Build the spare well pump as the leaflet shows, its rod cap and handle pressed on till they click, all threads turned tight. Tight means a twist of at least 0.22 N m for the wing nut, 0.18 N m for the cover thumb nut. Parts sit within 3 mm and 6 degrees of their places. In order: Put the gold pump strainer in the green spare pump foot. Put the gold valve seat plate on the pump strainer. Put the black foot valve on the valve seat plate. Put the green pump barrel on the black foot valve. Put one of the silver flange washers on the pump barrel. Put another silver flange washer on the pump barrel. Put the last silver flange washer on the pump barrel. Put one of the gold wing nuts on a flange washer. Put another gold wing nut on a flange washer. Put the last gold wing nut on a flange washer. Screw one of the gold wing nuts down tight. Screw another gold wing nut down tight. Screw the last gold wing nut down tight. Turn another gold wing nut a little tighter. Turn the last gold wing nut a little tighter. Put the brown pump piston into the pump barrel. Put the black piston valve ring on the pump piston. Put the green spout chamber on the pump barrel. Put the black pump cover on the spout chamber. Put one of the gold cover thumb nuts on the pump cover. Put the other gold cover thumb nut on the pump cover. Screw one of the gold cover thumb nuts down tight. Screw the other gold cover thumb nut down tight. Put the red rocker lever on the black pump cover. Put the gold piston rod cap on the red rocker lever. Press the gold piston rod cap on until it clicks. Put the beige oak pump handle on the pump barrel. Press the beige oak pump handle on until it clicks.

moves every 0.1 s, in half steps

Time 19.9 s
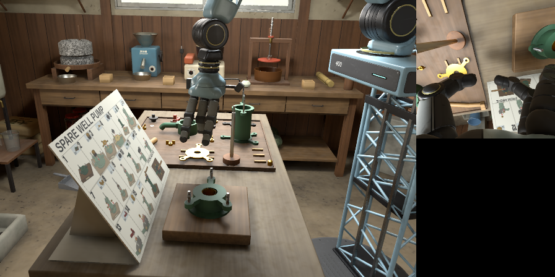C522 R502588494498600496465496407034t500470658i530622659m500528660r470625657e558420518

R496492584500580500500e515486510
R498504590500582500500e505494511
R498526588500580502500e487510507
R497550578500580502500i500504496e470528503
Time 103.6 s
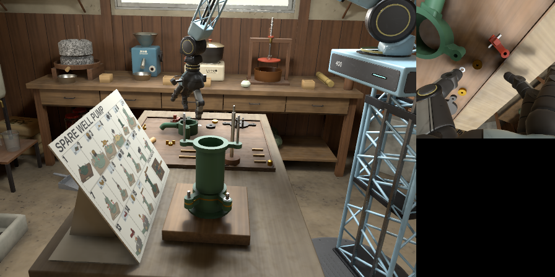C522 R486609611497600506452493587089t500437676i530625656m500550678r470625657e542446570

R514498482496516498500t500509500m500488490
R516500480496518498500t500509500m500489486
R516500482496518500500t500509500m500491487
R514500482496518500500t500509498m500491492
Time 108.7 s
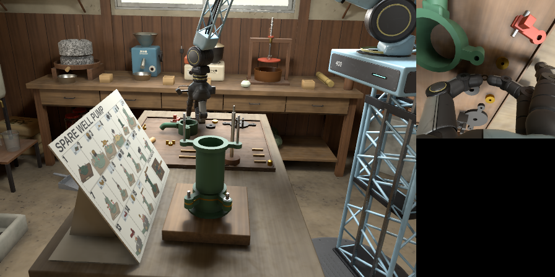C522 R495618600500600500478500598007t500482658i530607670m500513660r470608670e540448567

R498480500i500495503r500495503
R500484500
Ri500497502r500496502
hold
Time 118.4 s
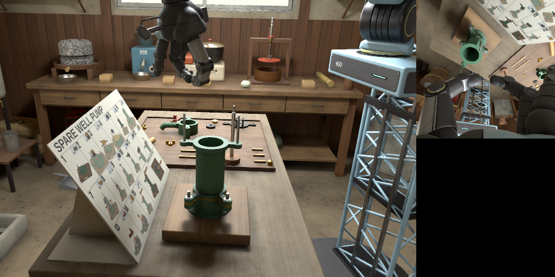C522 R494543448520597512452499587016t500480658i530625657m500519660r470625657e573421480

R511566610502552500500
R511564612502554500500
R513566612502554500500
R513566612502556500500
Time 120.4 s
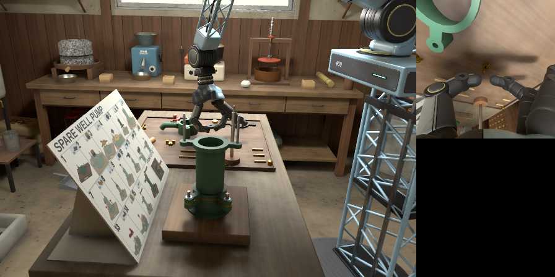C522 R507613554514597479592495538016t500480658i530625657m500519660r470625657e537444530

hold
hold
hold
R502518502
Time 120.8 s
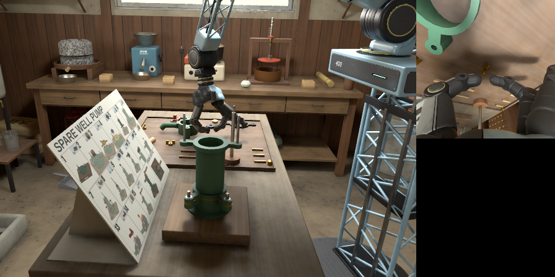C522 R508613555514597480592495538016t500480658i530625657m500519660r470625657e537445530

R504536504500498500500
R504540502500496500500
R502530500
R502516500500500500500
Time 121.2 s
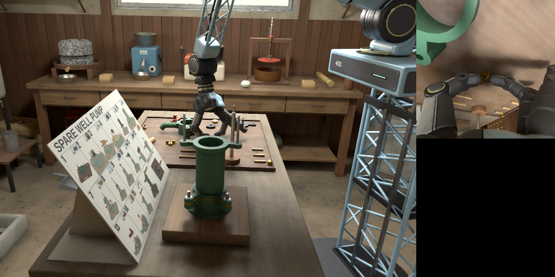C522 R508621555514597480591495540016t500480658i530625657m500519660r470625657e533450532

hold
hold
hold
Rt500502500m500498500
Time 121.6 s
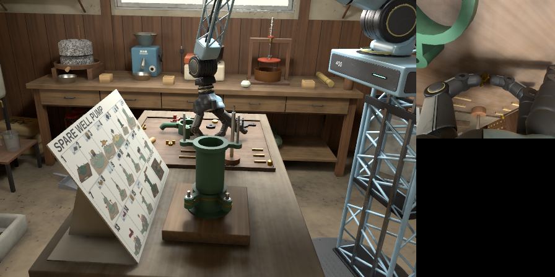C522 R508621555514597480592495540016t500480658i530625657m500519660r470625657e533451533

R500500500t500506500m500495500
Rm500495500
Rm500495500
Rt500499500m500499500
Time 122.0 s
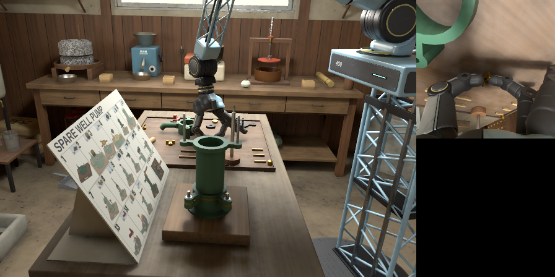C522 R508621555514597480592495540008t500484658i530625657m500515661r470625657e533451533

Rt500500499i500499501m500496498r500499501
R500500500t500502498i500496504m500495497r500496503
R500492500i500494505r500494505
R500484500t500503498i500494505m500495498r500494505
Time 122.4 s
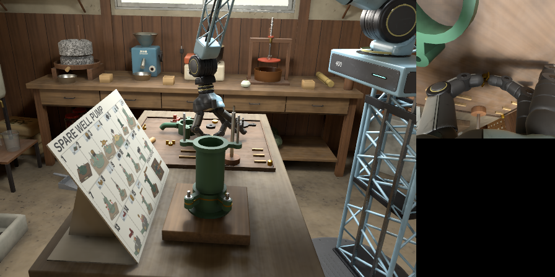C522 R508620555514597480592495540008t500483658i530618663m500514660r470620661e533450533

R500476500t500504498i500495504r500492506
R500470500i500497502m500494497r500492506
R500468500t500505497i500497502m500493496r500492506
R502470500i500498502m500492496r500492505
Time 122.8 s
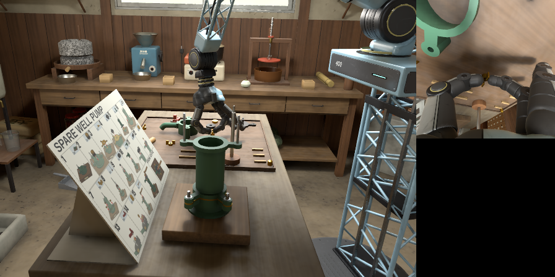C522 R508614555514597480592495540007t500483658i530609669m500514660r470611668e536446531

R502482500i500499500r500492505
Ri500499500r500493504
R498500500i500497502r500493504
Ri500493504r500494503
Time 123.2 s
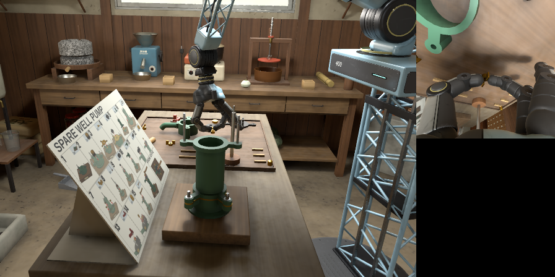C522 R508612555514597480592495540007t500483658i530607670m500514660r470602673e537444531

R500494500r500495503
R500468498i500496502r500496502
R498436496i500496502r500497501
R498406486500498500500
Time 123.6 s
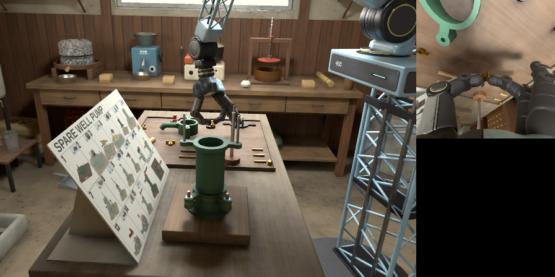C522 R508603555514597480592495540007t500483658i530601674m500514660r470596676e540439529

R495392469500492500500i500497502r500498501
R492394445500482498500
R489402420498470498500
R483420399498460498500i500500499r500499500
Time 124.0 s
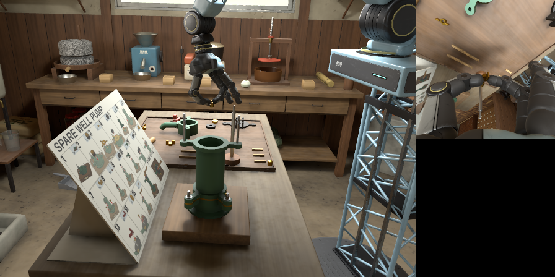C522 R506580541517597482584496554007t500483658i530599675m500514660r470595676e553424519

R481438387498456498500
R480452377496454498500
R480460375496450498500i500496501
R480460377498448498500
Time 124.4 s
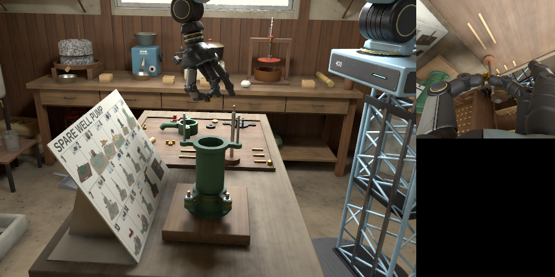C522 R502570515524596488559496581007t500483658i530596675m500514660r470594676e561419506

R480460375498446498500
R482460373496446498500
R482460375496444498500
R480460377496444498500
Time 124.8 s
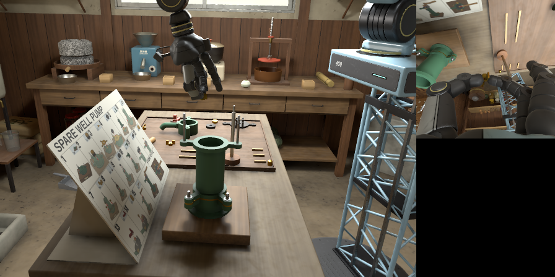C522 R497561488528596498520496598007t500483658i530594676m500514660r470595676e565420495

R482460375498444498500
R482460375498444498500
R482460375498444496500
R482460375498446496500
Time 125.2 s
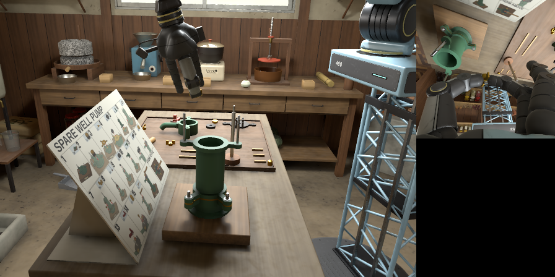C522 R493552461529595510477497597007t500483658i530594676m500514660r470595676e567424484

R482462375498448498500
R482464375498452498500
R484470375498454498500
R484500379500456498500
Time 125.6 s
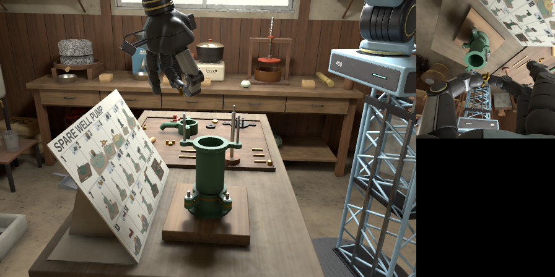C522 R489544433525595520443498582007t500483658i530594676m500514660r470595676e565433473

R485534390500460498500
R489580418500468498500
R493612455498478500500
R498630486498490500500
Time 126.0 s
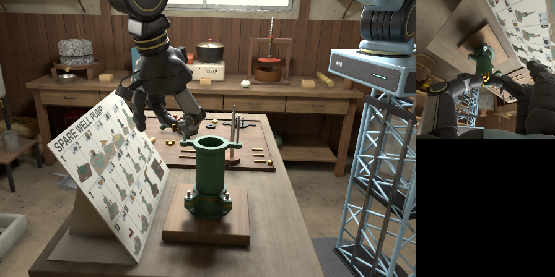C522 R487563418521594525427498568007t500483658i530594676m500514660r470595676e561450461

R502632502
R507630511498500502500
R510618515
R516592520
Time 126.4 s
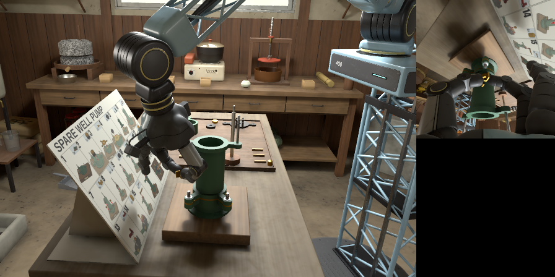C522 R489590420521594525426499567007t500483658i530594676m500514660r470595676e556463457

R520566522
R514536516
R507514509
hold
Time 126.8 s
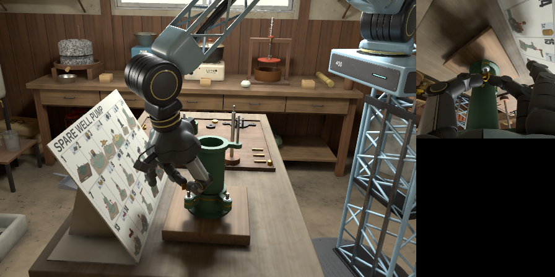C522 R491597423521595525426499568007t500483658i530594676m500514660r470595676e556465456

R500500502
R500500500
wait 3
R498502500
R496506498
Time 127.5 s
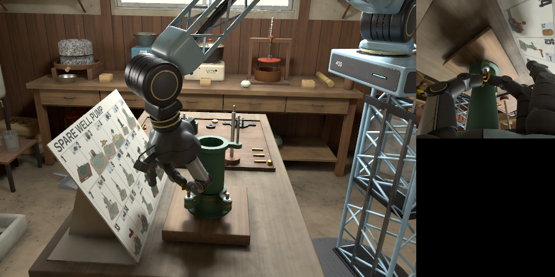C522 R491597422521595525426498568007t500483658i530594676m500514660r470595676e556465456

R498508500
R502506502
R504504504t500506496m500493497
R504504504
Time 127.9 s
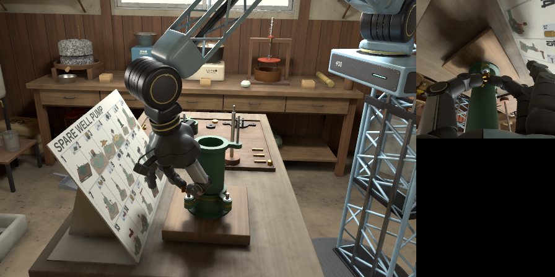C522 R491598423521595525426498568007t500483658i530594676m500514660r470595676e555466456

R502506502
R500508500
R500510500
R500508500
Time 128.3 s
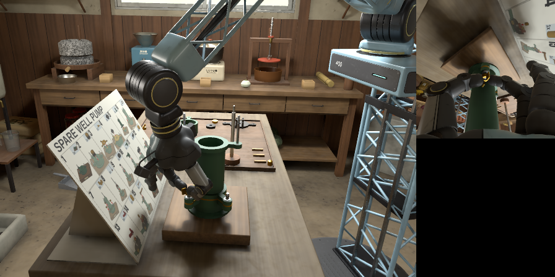C522 R491600423521595525426498568007t500484658i530594676m500514660r470595676e555467456

R500504500
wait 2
R498502500
R496502498
hold
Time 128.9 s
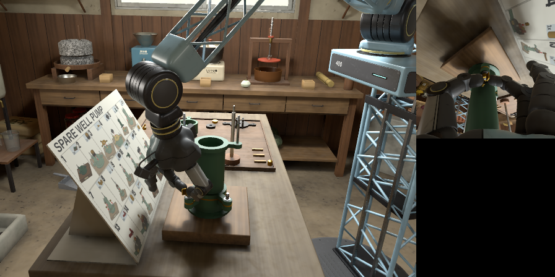C522 R491600423521595525426498568007t500484658i530594676m500514660r470595676e555467456

R498502496
R502502496
R504502498
R504502500
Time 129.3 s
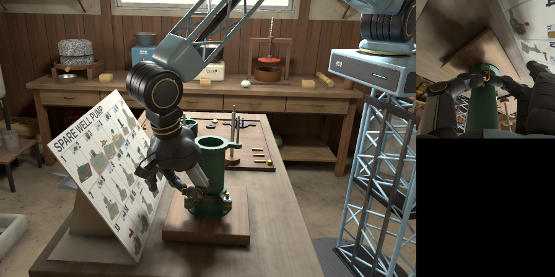C522 R491600423521595525426498568007t500484657i530594676m500515660r470595676e555467456

R504502502
R502502504
R500502504
R498502504
R496502502
R496502500
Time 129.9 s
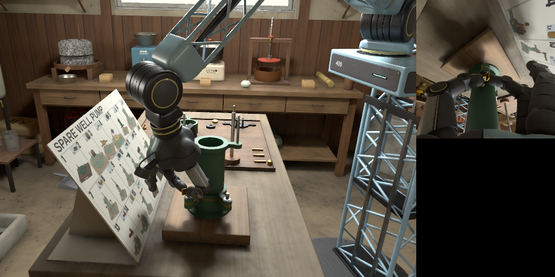C522 R491600423521595525426499568007t500484657i530594676m500514660r470595676e555467456

R496502498
R498502498
R500502500t500505498m500492496
hold
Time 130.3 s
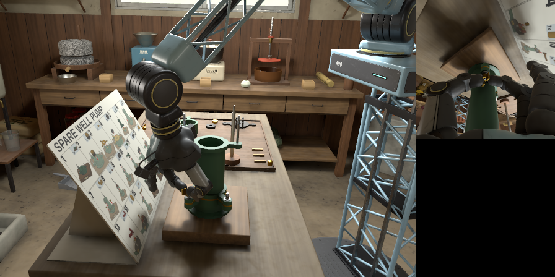C522 R491600423521595525426498568007t500484658i530594676m500514660r470595676e555467456

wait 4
Rt500502499m500496498
Rt500500499m500499500
Rt500499500m500501500
Rt500499500
R500502500t500498500m500502500
Ri500502499m500502500r500502499
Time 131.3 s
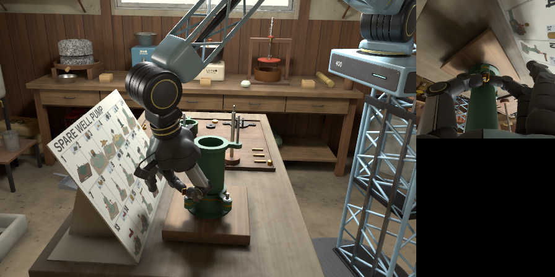C522 R491601423521595525426498568010t500482657i530594676m500516660r470595676e555467456

Rt500495500i500504498m500506500r500504498
Ri500514493m500505500r500515492
Ri500522488r500520488
Ri500519488r500519488
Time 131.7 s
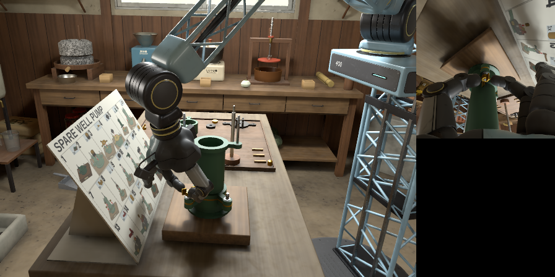C522 R491601423521595525426498568019t500478657i530614666m500521660r470611667e555467456

Ri500514490r500515489
Ri500505496r500509493
Ri500508493r500506495
Ri500505496
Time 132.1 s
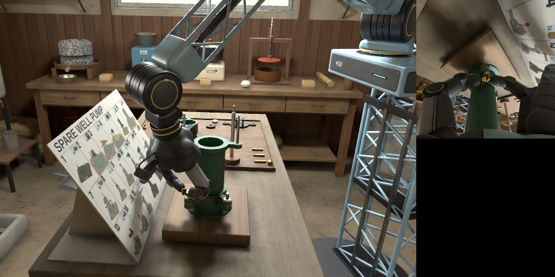C522 R491601423521595525426498568020t500478657i530623659m500521660r470623658e555467456

hold
R500484500m500498499
R496454496t500503499i500499501m500493497r500497502
R491422493t500501500i500502498m500499499r500501500
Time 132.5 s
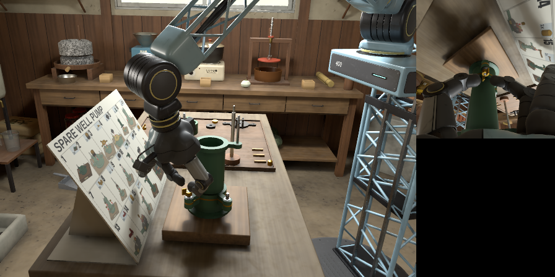C522 R491594422521595525426498568015t500479657i530622659m500517659r470622659e556465456

R485398492500502500500t500504499i500500499m500495498r500498502
R477386493t500500501i500502498m500502502r500502498
R464382494500502500500t500500501i500504496
R447390502i500503497
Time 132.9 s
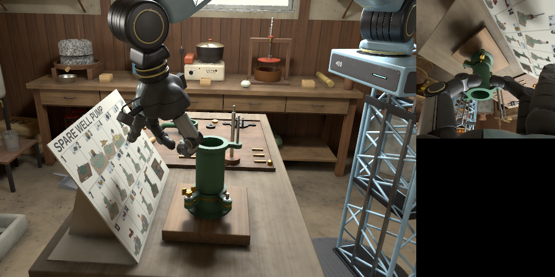C522 R486573421520595524427498569015t500480658i530621661m500518660r470623658e558455460

R428404514500502500500i500505496m500501500
R425422542500502500500
R440440580500502500500
R463456610500502502500
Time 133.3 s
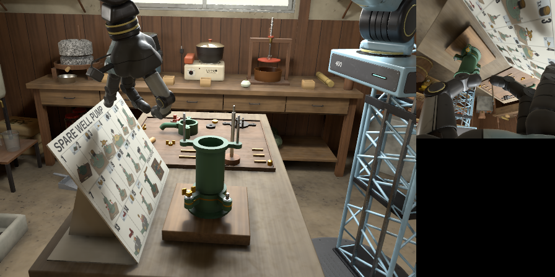C522 R471554433520595523428498570016t500479658i530623658m500518660r470624657e554453467

R480468622500504502500
R492478626
R498484625500502502500
R499484627500502502500
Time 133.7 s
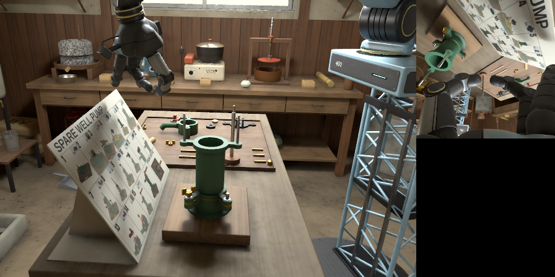C522 R469549460519596522430498571016t500479658i530623658m500519660r470624657e555439480

R499480629500502502500
R497482627500504502500
R497484627
R499484627502502500500
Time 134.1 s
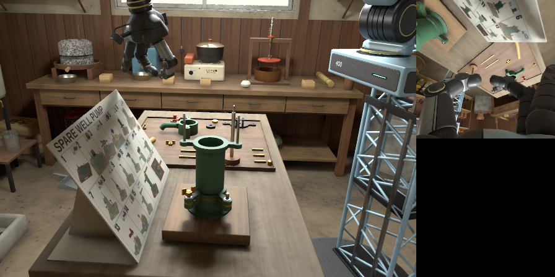C522 R469546488519596521431497573016t500479658i530623658m500519660r470624657e557429492

R499482627502502500500e505468561
R497482627500504502500e505470561
R497482629e506474557
R499488627500502502500
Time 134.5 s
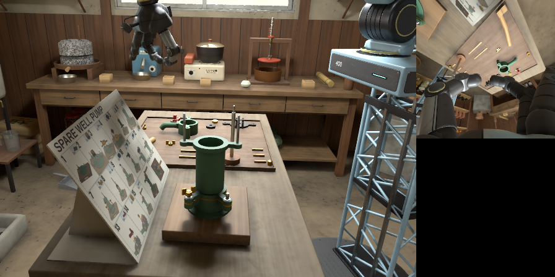C522 R469542516518596521433497574016t500479658i530623658m500519660r470624657e558422505

R500496625500502502500
R498520619500504502500
R498552606
R499586578502502500500
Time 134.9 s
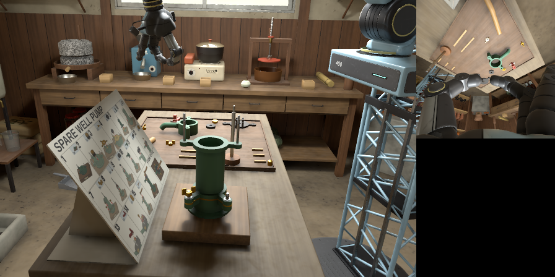C522 R469549541517596520435496576016t500479658i530623658m500519660r470624657e556422516

R501610544502502502500
R502622518500502502500
R502626504500502502500
R500628500500502504500
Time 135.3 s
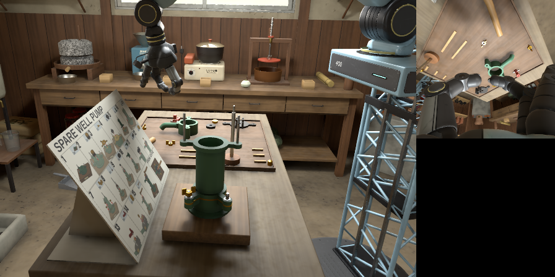C522 R469576545517597519436496577016t500479658i530623658m500519660r470624657e545434517

R500628498500502504500
R502624498
R502620498500502502500
R500606500
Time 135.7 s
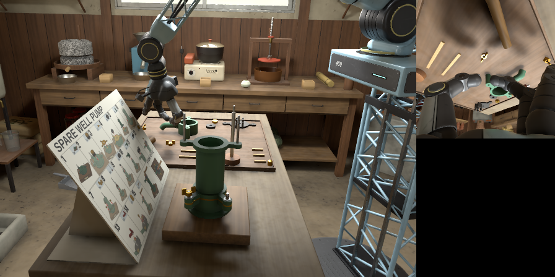C522 R469603545517597519437496578016t500479658i530623658m500519660r470624657e535450516

R500582500
R500552498500500504500
R502526498
R500510498
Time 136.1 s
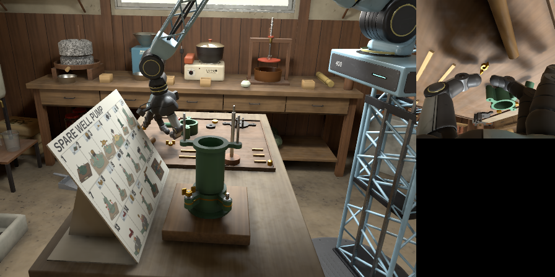C522 R469613545516597519437495578016t500479658i530623658m500519660r470624657e531458516

R500502500
R500500500
hold
hold
R500518498
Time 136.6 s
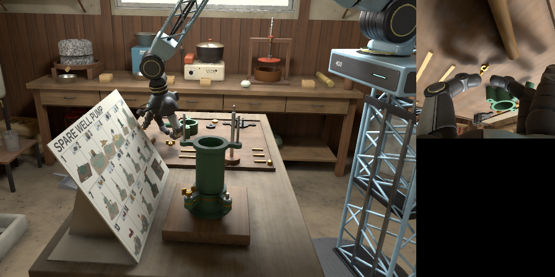C522 R469614545516597519437495578016t500479658i530623658m500519660r470624657e531458516

R500536498500502500500
R500540498
R500530500
R500514500
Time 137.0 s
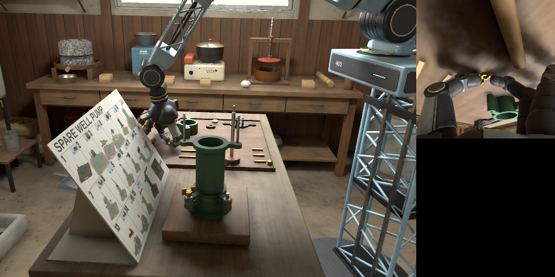C522 R469621545516597519438495578016t500479658i530623658m500519660r470624657e528464516

hold
hold
R502500500
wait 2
Rt500504500i500501499m500497500
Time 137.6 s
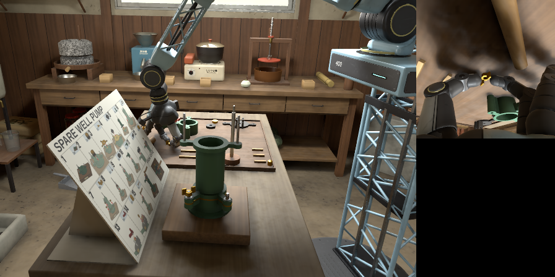C522 R469621544516597519438495578016t500480658i530623658m500519660r470624657e528464516

R500500500t500505500m500495500
Rt500505500m500495500
Rt500504500i500502498m500495500
Rt500500499i500502498m500498499r500500501
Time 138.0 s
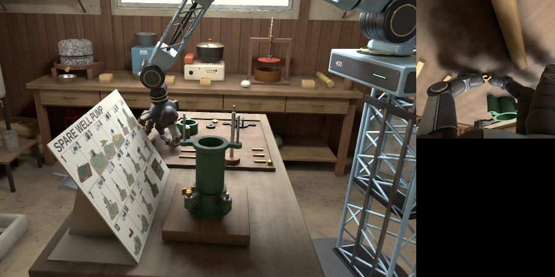C522 R469621544516597519438495578009t500483659i530622659m500515661r470624657e528464516

Rt500501498i500499500m500495497r500498502
R500498500i500497502r500494505
R500490500t500503498i500497503m500495498r500493506
R500478500i500499501r500492506
